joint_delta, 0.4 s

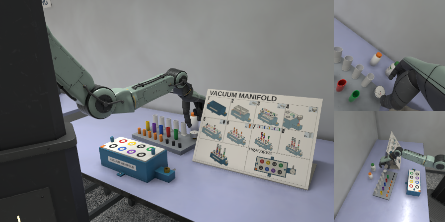R joints 72 29 69 7 -58 -11, 341 -661 109, 3 -6 -100, 46 -88 7, 35, tips 20 19 148, 20 93 150, 8 53 90, -13 49 80. Torso joints 738. Base. Camera -722 -107 545, 88 -35 -31, -39 -92 -6

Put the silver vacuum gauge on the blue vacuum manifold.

R499498438505564491499t500500500i500500500m500500499r500501500 B500500500
